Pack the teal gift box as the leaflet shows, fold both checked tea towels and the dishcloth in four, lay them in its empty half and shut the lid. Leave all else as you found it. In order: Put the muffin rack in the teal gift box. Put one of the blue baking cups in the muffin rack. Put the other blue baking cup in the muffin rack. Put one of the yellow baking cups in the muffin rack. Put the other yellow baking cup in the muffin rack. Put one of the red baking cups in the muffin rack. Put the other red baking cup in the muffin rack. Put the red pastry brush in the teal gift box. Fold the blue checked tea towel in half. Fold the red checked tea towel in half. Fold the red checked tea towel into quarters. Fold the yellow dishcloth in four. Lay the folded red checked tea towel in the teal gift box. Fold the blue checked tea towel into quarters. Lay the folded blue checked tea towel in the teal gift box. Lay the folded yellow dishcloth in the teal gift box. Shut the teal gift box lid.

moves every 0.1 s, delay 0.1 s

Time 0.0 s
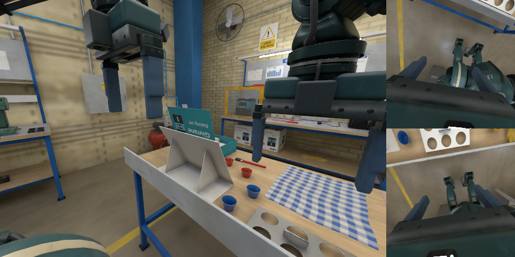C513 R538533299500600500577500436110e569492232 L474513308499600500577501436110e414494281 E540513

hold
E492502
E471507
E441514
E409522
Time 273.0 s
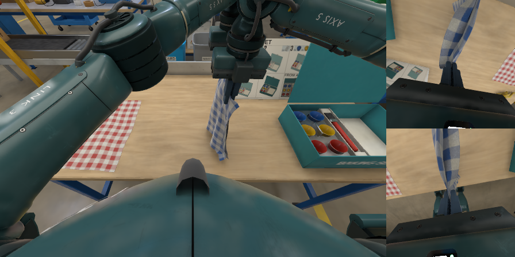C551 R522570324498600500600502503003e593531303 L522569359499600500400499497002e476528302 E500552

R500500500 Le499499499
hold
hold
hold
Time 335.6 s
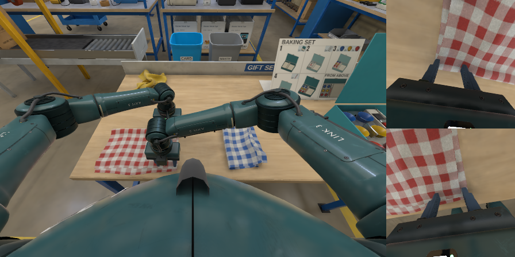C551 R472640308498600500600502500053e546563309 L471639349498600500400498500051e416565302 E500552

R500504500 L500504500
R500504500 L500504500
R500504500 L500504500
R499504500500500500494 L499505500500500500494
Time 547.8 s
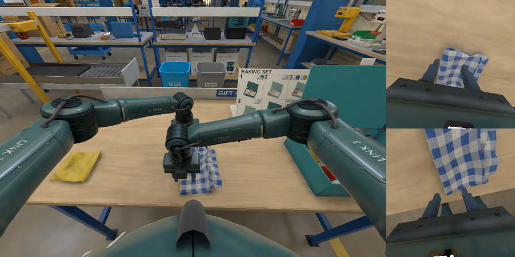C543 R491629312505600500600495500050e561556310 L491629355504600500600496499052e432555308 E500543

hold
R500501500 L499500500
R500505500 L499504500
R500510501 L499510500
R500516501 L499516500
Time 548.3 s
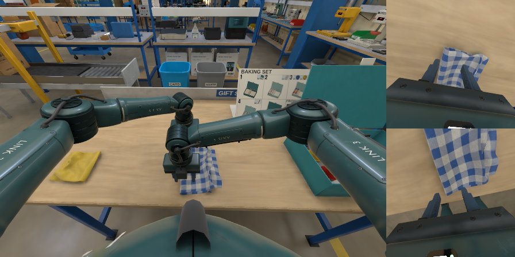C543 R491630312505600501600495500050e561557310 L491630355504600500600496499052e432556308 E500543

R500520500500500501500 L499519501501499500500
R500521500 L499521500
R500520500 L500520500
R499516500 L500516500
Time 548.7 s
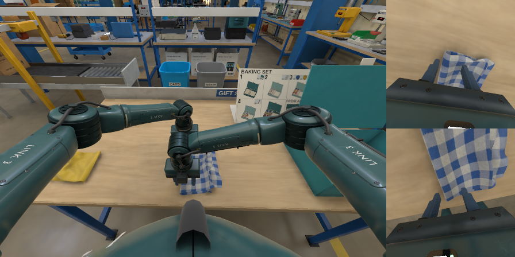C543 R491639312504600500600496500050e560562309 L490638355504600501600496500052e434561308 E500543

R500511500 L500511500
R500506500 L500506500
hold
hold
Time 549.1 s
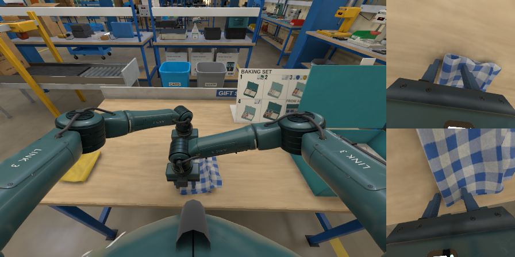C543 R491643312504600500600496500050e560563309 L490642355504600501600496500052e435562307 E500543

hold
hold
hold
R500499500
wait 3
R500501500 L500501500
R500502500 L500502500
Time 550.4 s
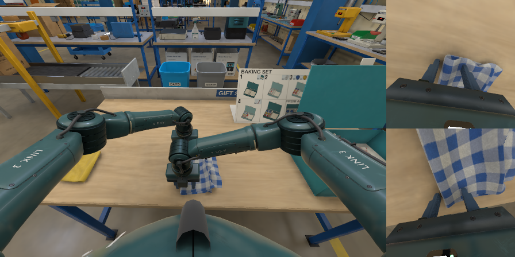C543 R491644312504600501600496500050e560564309 L490643355504600501600496500052e435563307 E500543

R501504500500500500495 L501504499500500500493
R502504500 L502504499
R503503500499500500492 L504504499499500500487
R503503500 L504504500
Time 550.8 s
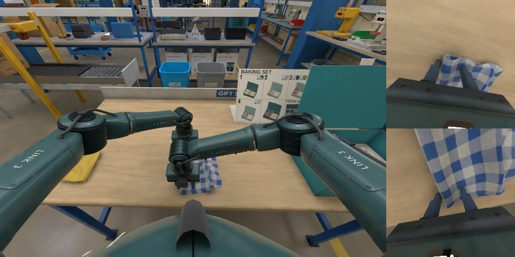C543 R491644313505600501600495500046e560564309 L490644355504600501600496500046e435563307 E500543

R503503500500500501493 L503504500500500500493
R504503500 L503504499
R503504500499500501494 L503504499499500500494
R504504500 L503504499
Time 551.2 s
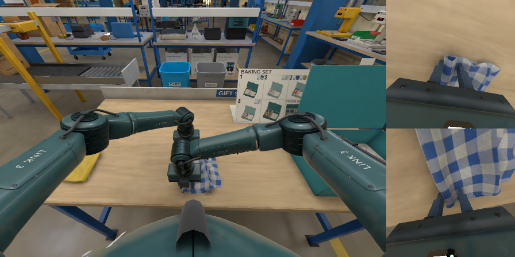C543 R492644313504600501600496500033e561564309 L492643355505600501600495500033e436563307 E500543

R504503500499500500493 L503505500500500501494
R505503500 L504504499
R504504499500500500494 L502505499500500501494
R504504499 L503505499
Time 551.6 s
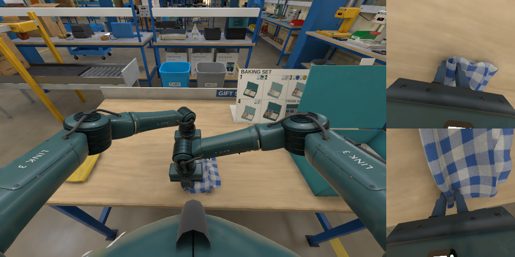C543 R494644313504600501600496500018e563563309 L494643355505600501600495500018e438563308 E500543

R505503500499500500494 L503504500499500500493
R505503500 L504504500
R505504500499500500493 L503504499500500500493
R505504499500501500493 L504504499500500500493
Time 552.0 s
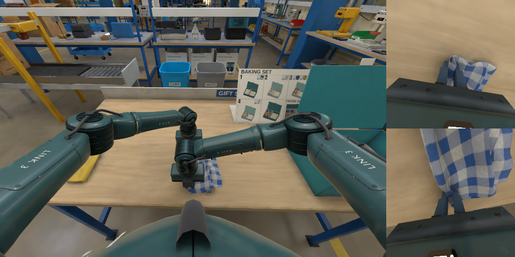C543 R495644313504600501600496500012e564563309 L495643355505600500600495500012e439564308 E500543

R505504499500501500494 L503504500500500500494
R504504499499500499494 L502504500500500500494
R503504499499500499494 L501505500500500501495
hold
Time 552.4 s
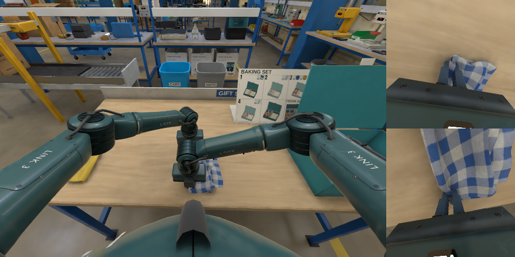C543 R496644313504600501600496499011e565563309 L496643355505600501600495500010e440564308 E500543

L500504500
hold
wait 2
R502500499 L501501500
R502496499 L501497500
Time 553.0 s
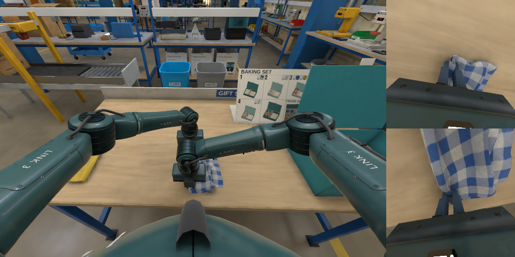C543 R496644313504600501600496499011e565563309 L496643355504600501600496500010e440564308 E500543

R501491500 L500491500
R500486500 L500486500
R500484500 L500485500
R500485500 L500485500
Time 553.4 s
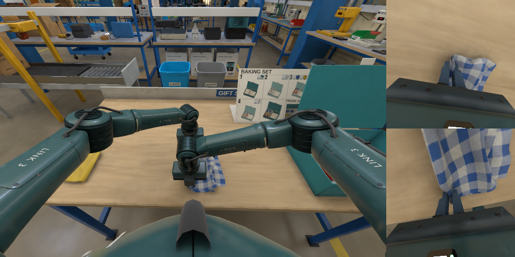C543 R497640313504600500600496499010e565561309 L496640355504600501600496500008e439561308 E500543

R500485500 L500485500
R500485500 L500485500
R500488500 L500489500
R500493500 L500493500
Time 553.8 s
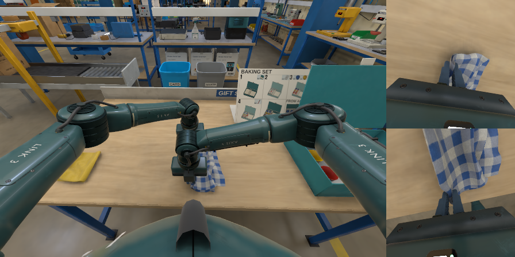C543 R496633313504600501600496499010e566557309 L496633355504600501600496500008e437558308 E500543

R500497500 L500497500
L500499500
hold
R500500500
hold
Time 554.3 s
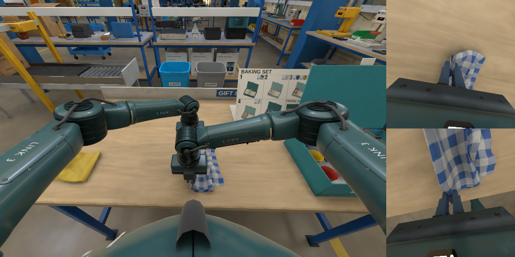C543 R496631313504600500600496499010e567556310 L496631355504600501600496500008e437557309 E500543

hold
hold
L500501500
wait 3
R501492500 L501492500
R503483500500499501500 L503483499
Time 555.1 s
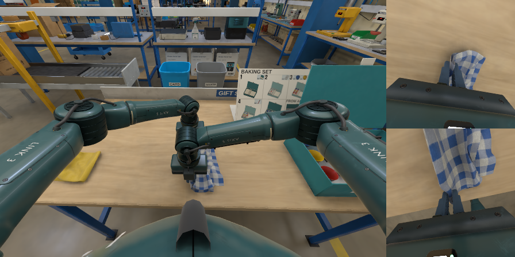C543 R496631313504600500600496499010e567556310 L496631355504600501600496500008e437557309 E500543

R505474499 L505474499500501501500
R506469498500500501500 L506469499499501502500
R506467499500500502500 L506466499499500502500
R506467499 L505466500500500502500
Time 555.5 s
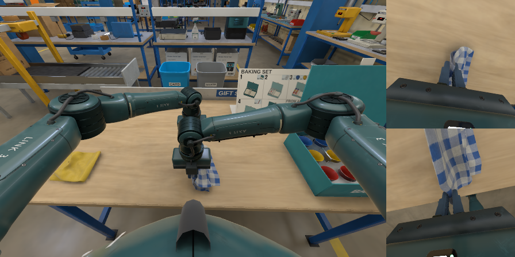C543 R498621313503600501600497500010e571551310 L498621354503600500600497499008e437552309 E500543

R505466499499500501500 L506466499
R505466499499500501500 L506466499500500501500
R506467499500500501500 L506467499
R507467500 L506466499
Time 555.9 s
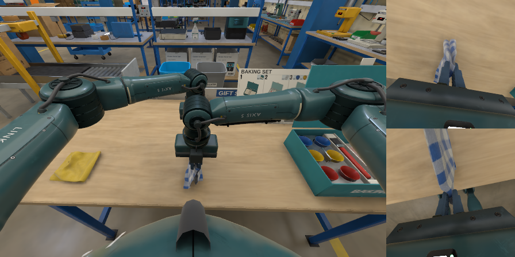C543 R501604312500600500600500500010e576542308 L500604354500600501600500500008e440542310 E500543

R506467499 L506466499
R506467499 L506467500
R507467499 L506467500
R506467499 L506466499
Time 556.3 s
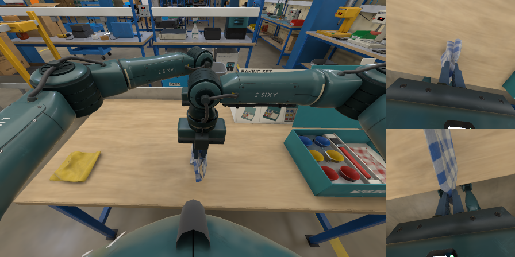C543 R504590312500600500600500499010e580534307 L503590354500600501600500500008e442535309 E500543

R506466499 L506466499
R506467499 L506468499
R505474499e502485496 L505474500
R503483500e501488497 L503482500
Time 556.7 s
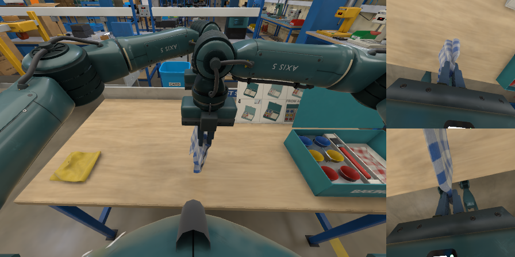C543 R506575312500600500600500499010e581528305 L506575353500600501600500500008e446528308 E500543

R501492500 L501492500
R500498500
L500500500
L500500500
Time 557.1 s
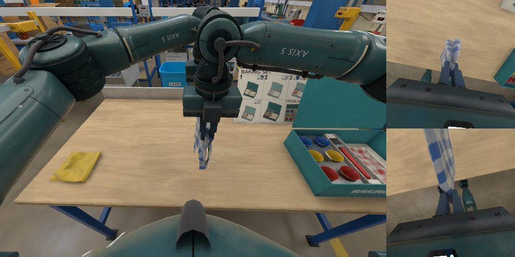C543 R507572312500600500600500499010e581526305 L506572353500600500600500500008e447527308 E500543

hold
hold
hold
hold
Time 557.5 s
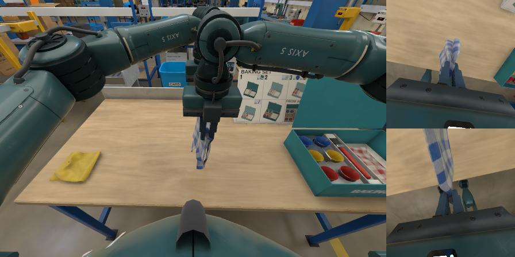C543 R507572312500600500600500499010e581526305 L506572353500600500600500500008e447527308 E500543

hold
hold
hold
hold
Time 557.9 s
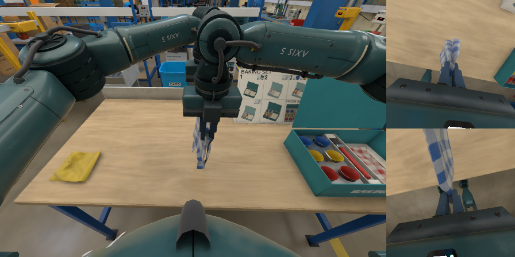C543 R507572312500600500600500499010e581526305 L506572353500600500600500500008e447527308 E500543

hold
hold
hold
hold
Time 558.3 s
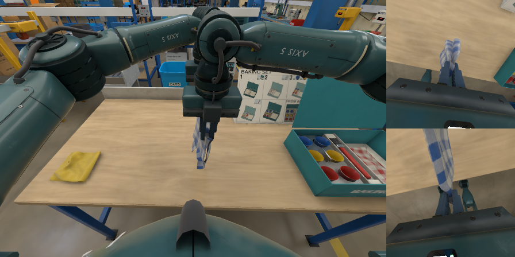C543 R507572312500600500600500499010e581526305 L506572353500600500600500500008e447527308 E500543

hold
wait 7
E506501
E527504
E559507
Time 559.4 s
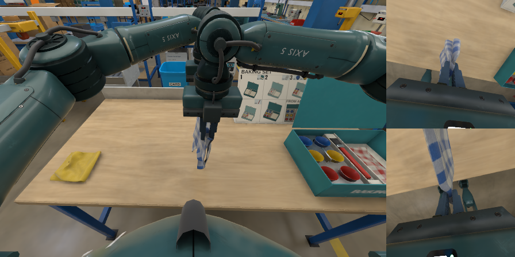C543 R508572312500600500600500498010e582526304 L508572353500600500600500499008e448527308 E501543

E593511
E617514
E627515
E622514
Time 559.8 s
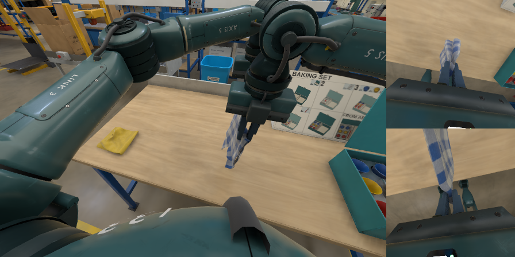C545 R534571305500600500594500466010e602525273 L547571344500600500594500467008e476526321 E519545

E601512
E566508
hold
hold
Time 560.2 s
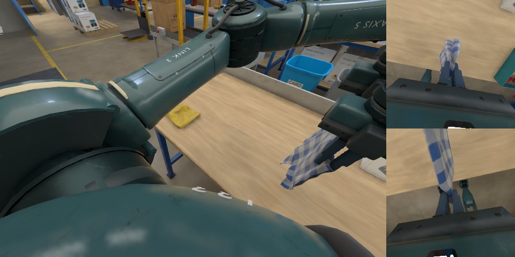C548 R566570280500600500568500426010e612524221 L596570309501600500568500427008e522525321 E547549

hold
hold
hold
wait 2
E489500
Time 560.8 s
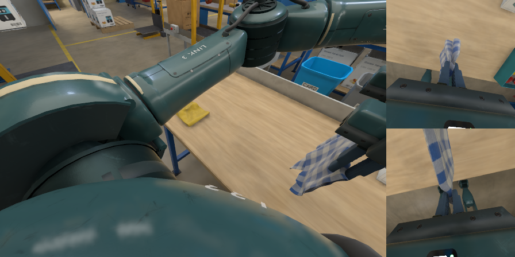C549 R567570278500600500566500425010e611524218 L598570306501600500566500425008e524525321 E549549

E464500
E430500
E399500
E378500
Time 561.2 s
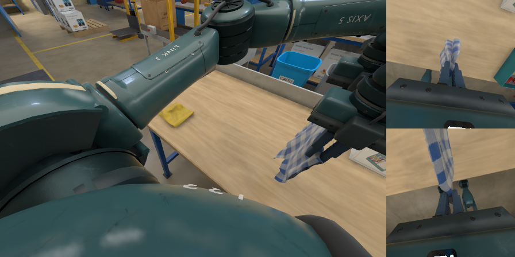C549 R557570290500600500578500438010e612524238 L582570323501600500579500438008e507525324 E538549

E373500
E383500
E409500
E444500
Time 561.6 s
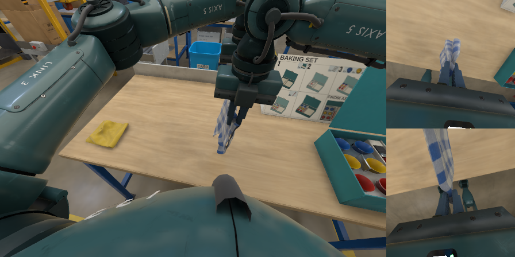C549 R518570311500600500599500486010e591524294 L523570352500600500599500486008e458525315 E508549

hold
hold
hold
hold
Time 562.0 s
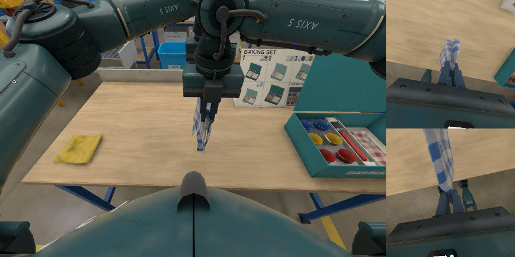C549 R507570313500600500600500500010e581524306 L506570354500600500600500500008e447525308 E500549

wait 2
R507504500 L506504500
R514509501 L513509501
R520514501 L520515501
R521518501 L522518501
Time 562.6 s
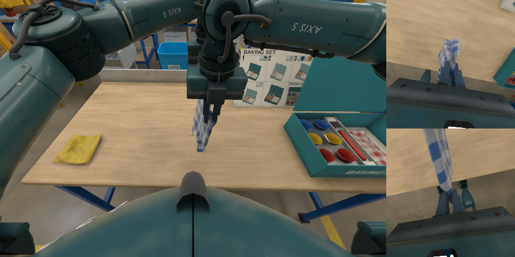C549 R511572313500600500600500500010e586527304 L510573355500600500600500500008e452527308 E500549

R518521501 L519521500
R514523500 L514522500
R509524500 L508524500
R505526500 L505527500
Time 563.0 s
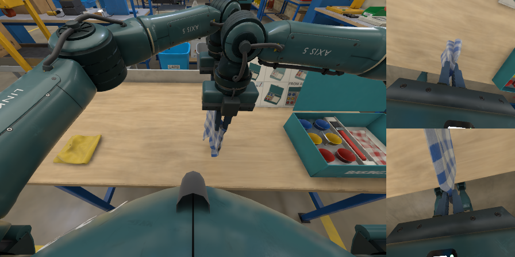C549 R518582313500600500600500500010e593532302 L517582355500600500600500500008e458532308 E500549

R502529500 L503529500
R502530500 L502529501
R502529500 L501529500
R500527500 L500527500
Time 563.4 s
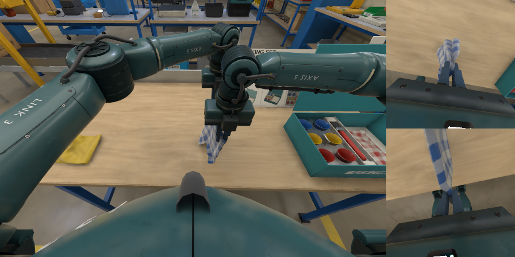C549 R519595313500600500600500500010e594539302 L518595355500600500600500500008e459539308 E500549

R495524500e495509503 L495524500
R489521500 L489521500
R481518500 L481519500
R475518499 L476518499
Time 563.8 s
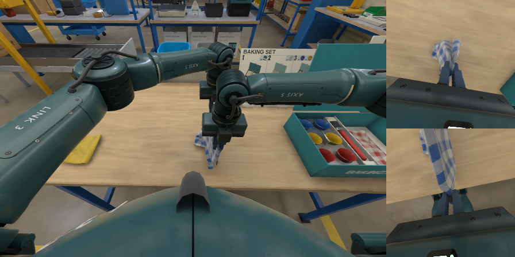C549 R517604313500600500600500500010e591542304 L516604355500600501600500500008e456542309 E500549

R475518499 L475518499
R477519498 L476519499
R478519499 L478519499
R479519499 L479519499
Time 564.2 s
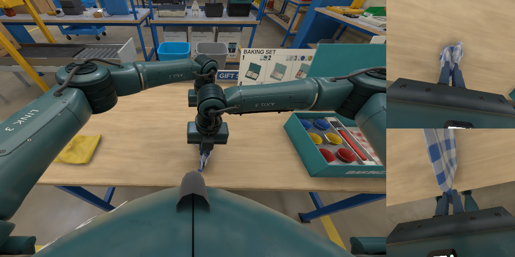C549 R507612312500600500600500500010e581547308 L506612354501600501600499500008e445546310 E500549

R479519499 L479520499
R479520499 L479520499
R480520499 L480519500
R481520499 L480520499
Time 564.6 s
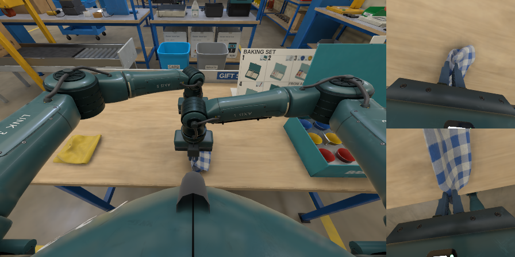C549 R497620312500600500600500500010e571552310 L497620354501600500600499500008e437550310 E500549

R480520499 L480520499
R480521499 L480521499
R482521499 L482522500
R485522499 L485522500500500501500
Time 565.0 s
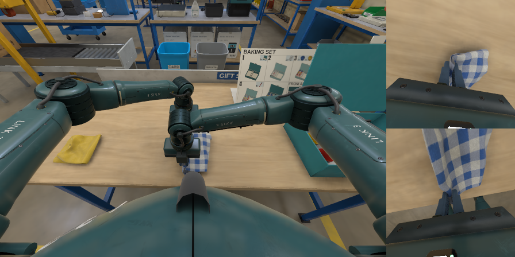C549 R488631311500600500600500500010e560559310 L487631353501600500600499500008e429555308 E500549

R489518499 L489519500
R494513500 L494513500
R497507500 L497507500
hold
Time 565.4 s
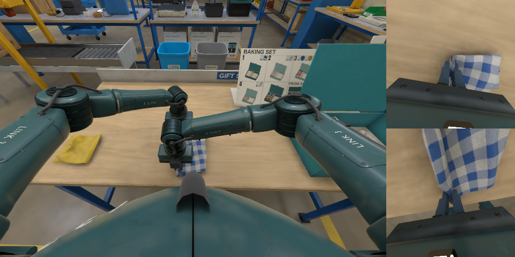C549 R484637311500600501600500500010e556562309 L483637353500600500600500500008e428558308 E500549

L500500500
hold
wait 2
R500500500500500500510 L500500500500500500503
hold
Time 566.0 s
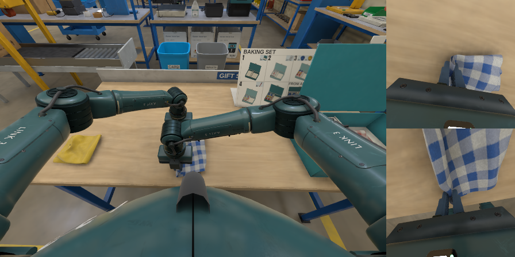C549 R484638311500600501600500500010e556563309 L483638353500600500600500500008e428558307 E500549

R499499500500501500504 L500499500500499500506
L499499500
R498499501500500500504 L498498500500500499505
R494499500 L494499500e494495500
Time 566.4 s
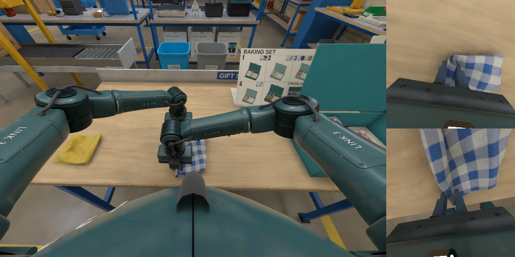C549 R483638311500600501600500499019e556563309 L482638353500600500600500500022e428558307 E500549

R489498499500500500504 L489498500
R485496499 L485497499
R484494500 L485494499500500500503
R489486500 L489485500
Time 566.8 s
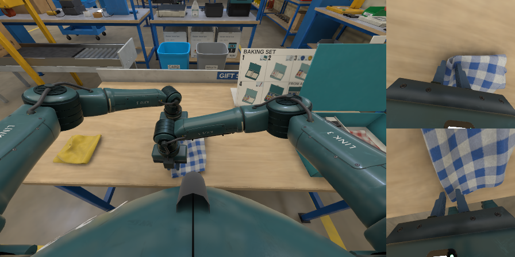C549 R478636311500600500600500499024e552563309 L477636352501600500600499500026e424556307 E500549

R495478500500500500509 L495478500500500500507
R498476499 L499477499
R500479500500500500508 L499479500500500501507
R500481500 L499481500
